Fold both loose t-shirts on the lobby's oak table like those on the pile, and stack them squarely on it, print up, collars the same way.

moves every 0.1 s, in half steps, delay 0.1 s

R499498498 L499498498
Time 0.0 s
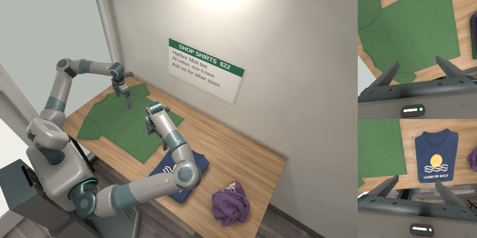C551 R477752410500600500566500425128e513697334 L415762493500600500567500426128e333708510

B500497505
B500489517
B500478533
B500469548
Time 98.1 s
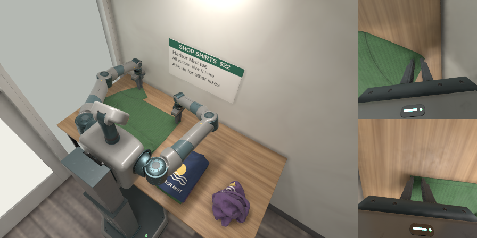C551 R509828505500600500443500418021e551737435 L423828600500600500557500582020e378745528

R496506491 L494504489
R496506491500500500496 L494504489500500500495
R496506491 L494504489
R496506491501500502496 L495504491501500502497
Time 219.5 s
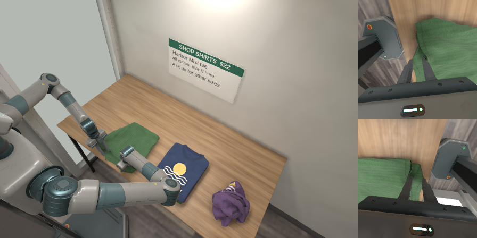C551 R423821402480597514443500418032e494737332 L385821430520597486557500582032e312715484

R507466508 L491466521
R506474504496500495500 L492474514504500505500
Le508478503
hold
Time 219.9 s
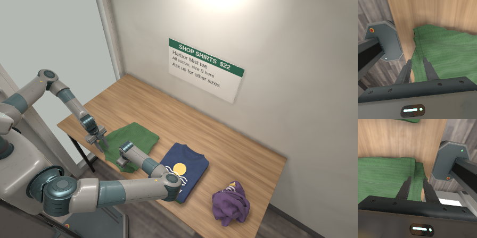C551 R425816404482598512443500418040e495733336 L383815433517598488557500582040e311710485

hold
hold
hold
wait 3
R504500499 L497500503
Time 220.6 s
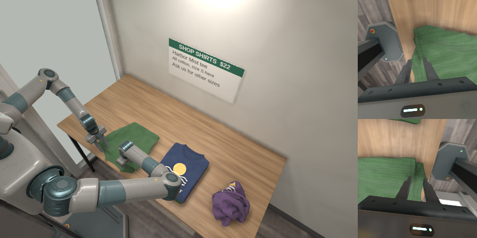C551 R425815404483598512443500418040e495733337 L383815433517598489557500582040e312708485

R507502497499500498500 L493502509501500502500
R518504496499500496500 L485504516501500504500
R523508493496498495503 L479508525504500505503
R533510492495498493500 L472510532505498507500
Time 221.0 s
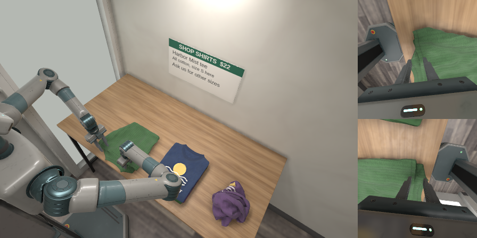C551 R427816404484598511443500418040e495733336 L382816435516598489557500582040e312708485

R538512492495498491500 L468512535505498507500
R542512493495498491500 L465512539505498509500
R542512493495500491500 L465514539507498508500
R540512493495500491500 L467514538507498508500e490492502
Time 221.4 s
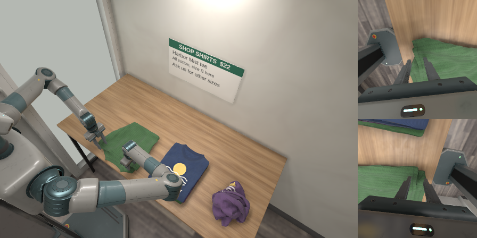C551 R433818403488599508444500417043e496732336 L377818441512599492556500583043e309707486

R536510493495498491500 L470512535505498507500
R528508494 L476508526505500507500
R519506495 L481506518e489506500
R509504496499500496500 Le491510499
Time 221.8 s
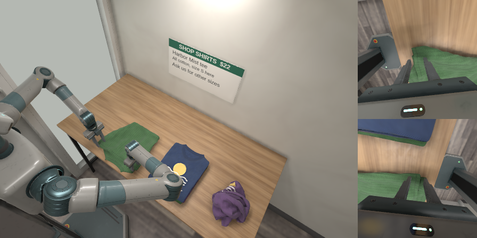C551 R438819402492599506444500417043e496730335 L373820446508599494556500583043e307706486

hold
L498498501
R499498498500500500500
hold
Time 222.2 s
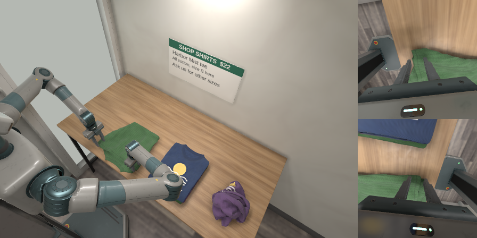C551 R440820402493600505444500417043e496731335 L372820447507600495556500583043e305707486

hold
hold
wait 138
R503504497503500497500 L490504502504498499500
R507508495509500495500 L481510507509498495500
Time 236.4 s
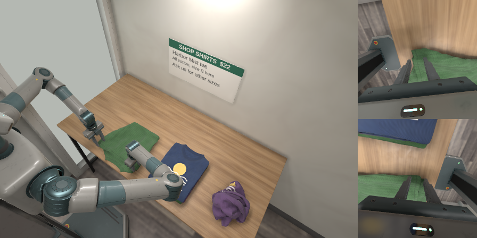C551 R440820402493600505444500417043e496730335 L372820447507600495556500583043e305707486

R510516492512498491500 L474516510512498491500
R510518492512498491500 L474518510512498491500
R506522493511498494500 L481520505511498494500
R503522497507500495500 L488522502507500495500
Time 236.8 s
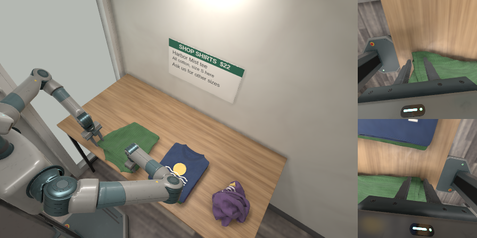C551 R441822401495599509445505417043e496732332 L370822448510599499555495583043e301709485

R501522497506500498500 L496522501505500496500
R500520500 L498522501
R499518498 L499518498
R499514498 L497514499502500499500
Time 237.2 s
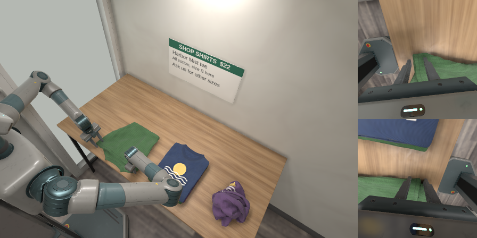C551 R442826401498599513445510417043e496734330 L368826449513599503555490583043e299713485

hold
R499504498499500498495 L499504498500500500495
R501500502 L501500502
R502500506502500499493 L504500505500500500492
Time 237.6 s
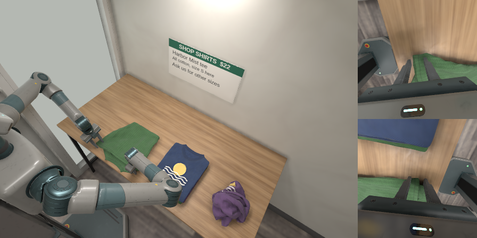C551 R442828401498599513445510417043e495735330 L368828449513599504555489583043e299714484

R505500507 L505500507500500500492
R505500507500500500495 L505500507500500500491
R505500507500500500500 L504498505500500500497
R503500507500500500490 L504498505500500500497
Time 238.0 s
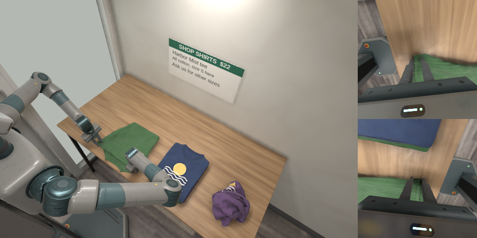C551 R442828402498599514445511417028e495735330 L368828450513599504555489583024e299714484

R502500506 L504498505
R502500506500500500497 L502500506500500500493e513492501
R504500505e502494510 L502500506e511492500
R504500505500500500494 L503500507500500500496
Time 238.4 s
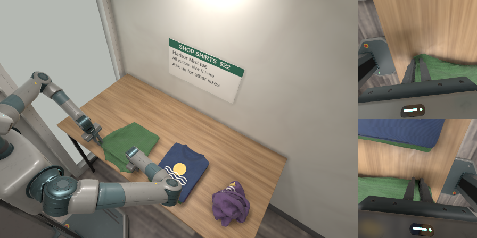C551 R443828403498599514445511417016e495735331 L369828451513599504555490583015e300714484

R504500505 L505498507
R504502505500500500494 L505498507500500500494
R504500505500500500494 L504498505500500500494
hold
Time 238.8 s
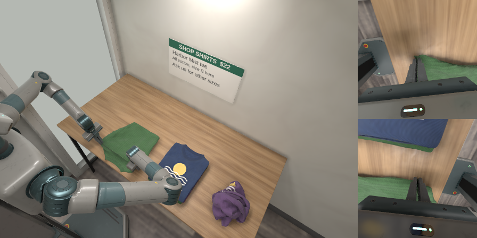C551 R444827404498599514445511417006e496734332 L370828452513599504555490583004e300713485

hold
L500498500
R500496500499500498490 L501492502
R503486501 L501482504
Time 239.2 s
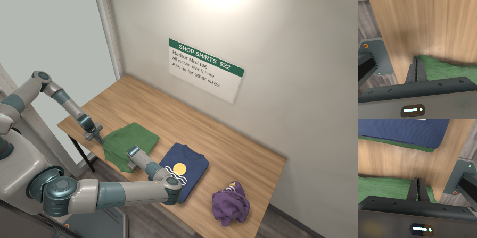C551 R444827405498599514445511417005e496734332 L370828453513599504555490583004e301712485

R504470505 L504466505
R505454509 L507452506
R506442511 L509440507
R507434512 L511434511
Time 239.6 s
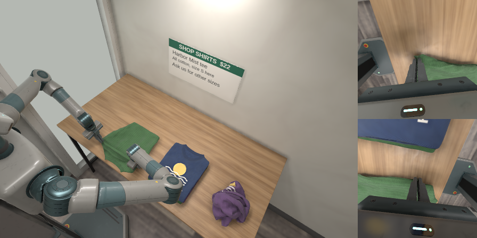C551 R445824406499599514445511417004e496732333 L371824454513599504555490583004e300710485

R507432512 L511434511e502452506
R506436511 L509438512e504452505
R506448511 L507450508
R505462507 L504462505
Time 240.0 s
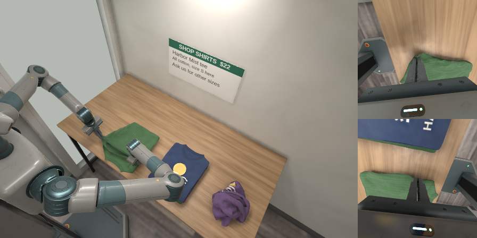C551 R446814408499599514445511417004e498727334 L373814456513599504555490583004e299702486

R501476504 L503476501
hold
hold
hold
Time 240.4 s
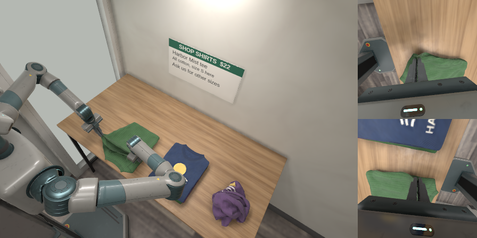C551 R447809409499599514445511417004e499724334 L373809457513599504555490583004e299699487

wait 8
R503490503 L503488503502500499500
R508478510 L508478510
R515460522502500499500 L516460520
R520444531e506464517 L522444530502500499500
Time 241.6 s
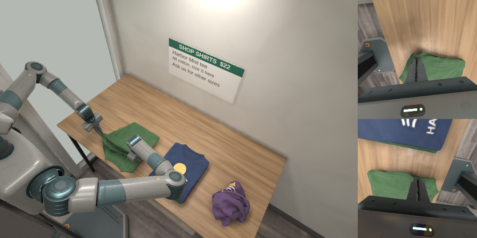C551 R447808409499599514445511417004e499724335 L374808457513599504555489583004e299698487

R526430540e508454521 L529430538504500499500
R529422543503500497500e508448522 L533422541
R530420544e508452521 L533422541504500499500
R528424541503500497500 L529426538
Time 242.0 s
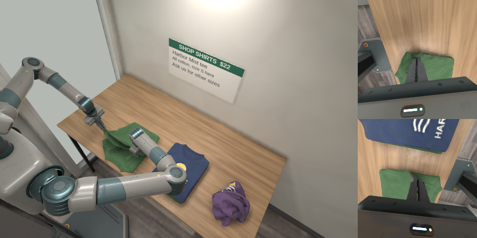C551 R451798415499599515445512417004e500717337 L378798463514599506554488583004e299691487

R523438534 L525438531
R517454523 L519454523502500499500
R509472514502500499500 L509472514
hold
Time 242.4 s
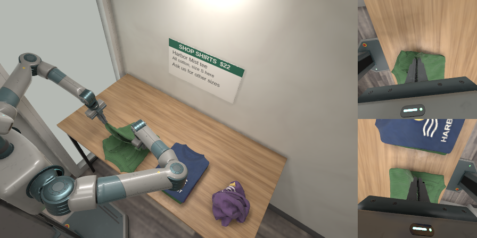C551 R455787422500599516445513417004e501711340 L383787469514599507554487583004e300684487

hold
hold
L499498498
hold
R499498498
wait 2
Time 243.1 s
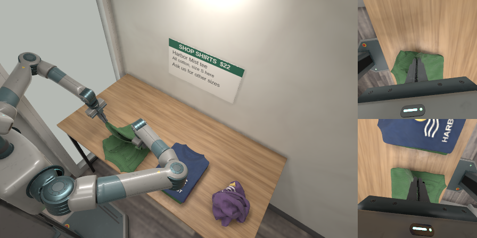C551 R456786422500599517445514417004e501710340 L383786470514599507554486583004e300683487

B505500500
B513500500
B522500500
B530500501
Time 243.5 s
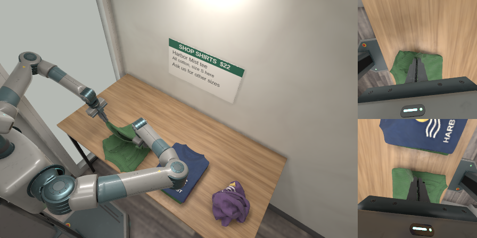C551 R457786424501599517445515417004e502710342 L385786472515599507554486583004e301683489

B538500501
B544500500
B547501500
B549501501
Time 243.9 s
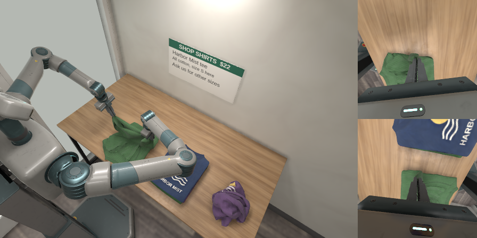C551 R466787437500599516446514417004e511711355 L394787484514599507554486583004e310683501

B549500501
B548500500
B544500500
B539500501
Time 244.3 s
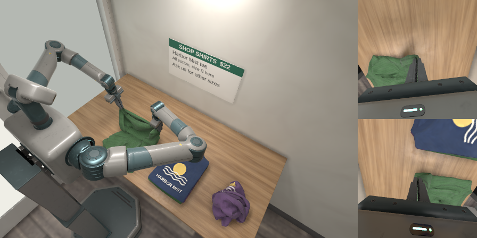C551 R479786457500599516446514417004e523710372 L407786504514599507554486583004e322683518

B533500501
B526500500
B517500500
B508500500
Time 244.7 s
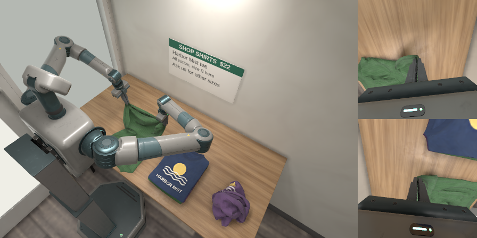C551 R486787468500599516446514417004e531710384 L414787515514599507554486583004e330683530

hold
hold
hold
hold
